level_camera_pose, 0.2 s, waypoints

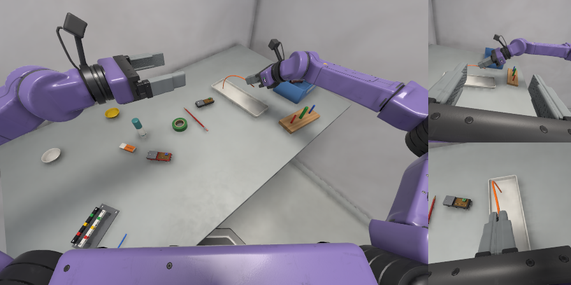R 144 402 580, -56 61 56, 70 0 71, 2. L -101 204 335, 81 13 57, 58 -5 -82, 94. Base. Camera 530, 0 83 56, 100 0 0
R536600395444561556570500571002 L475551334581513557558495418094 B500500500

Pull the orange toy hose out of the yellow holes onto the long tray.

R542612390444561555570500571000
